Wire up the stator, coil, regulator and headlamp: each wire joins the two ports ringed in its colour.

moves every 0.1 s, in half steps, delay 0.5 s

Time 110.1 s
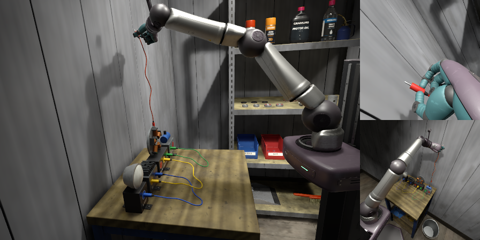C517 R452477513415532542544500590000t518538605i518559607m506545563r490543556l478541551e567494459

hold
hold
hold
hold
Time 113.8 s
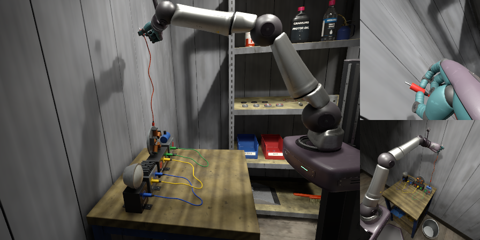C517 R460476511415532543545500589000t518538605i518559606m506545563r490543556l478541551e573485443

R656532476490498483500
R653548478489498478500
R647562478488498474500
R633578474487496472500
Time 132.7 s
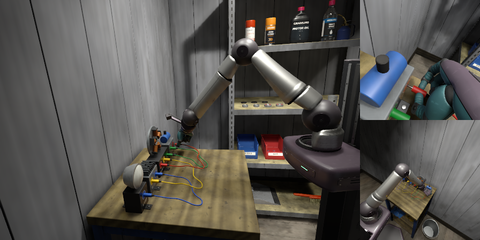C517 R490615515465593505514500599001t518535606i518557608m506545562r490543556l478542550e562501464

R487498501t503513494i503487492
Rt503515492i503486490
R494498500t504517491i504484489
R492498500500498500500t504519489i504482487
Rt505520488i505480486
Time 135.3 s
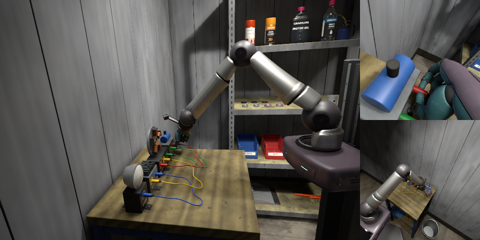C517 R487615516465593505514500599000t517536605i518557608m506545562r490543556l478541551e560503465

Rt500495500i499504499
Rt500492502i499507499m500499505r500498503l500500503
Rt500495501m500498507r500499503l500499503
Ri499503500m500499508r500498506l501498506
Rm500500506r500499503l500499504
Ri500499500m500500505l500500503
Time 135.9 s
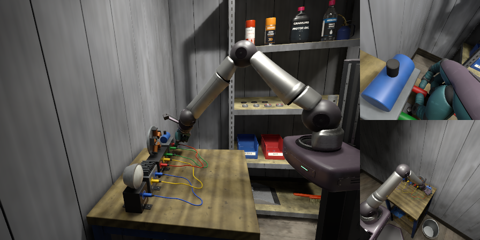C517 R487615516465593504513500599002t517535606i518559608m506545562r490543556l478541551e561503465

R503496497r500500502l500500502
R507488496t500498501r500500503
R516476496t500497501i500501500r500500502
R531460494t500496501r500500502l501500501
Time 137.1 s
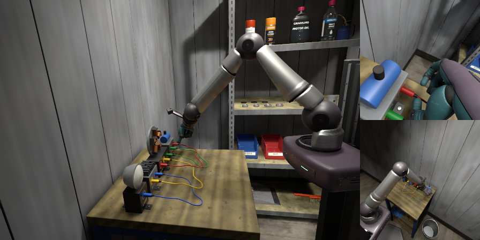C517 R493606514465593504513500599015t517525607i517567608m506543574r490541565l479540559e568495463

R542468491i500501500
R524482494
hold
hold
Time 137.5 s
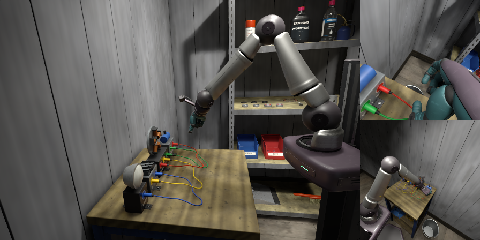C517 R508592511464593505513500599022t516521606i517573608m506543574r490540566l478539560e583483456

hold
hold
hold
hold
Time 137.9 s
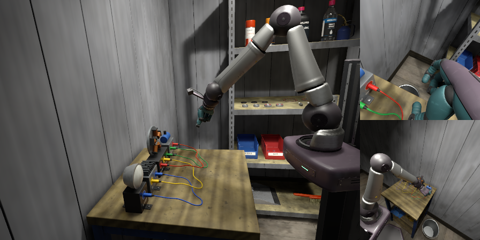C517 R517586509465593505513500599024t517519606i517574608m506543574r490540566l478539560e592478452

hold
hold
hold
hold
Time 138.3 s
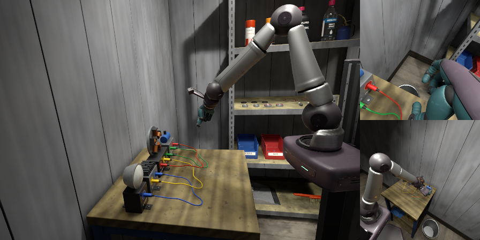C517 R517586509465593504513500599025t517519606i516574608m506543574r490540566l478539560e592478452

hold
hold
hold
hold
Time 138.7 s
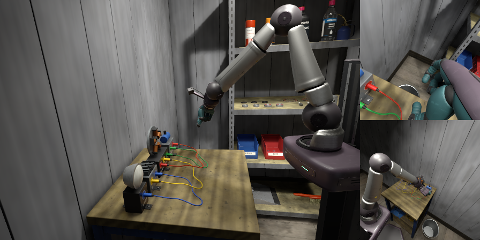C517 R517586509465593504513500599025t517519606i516574608m506543574r490540566l478539560e592478452

done
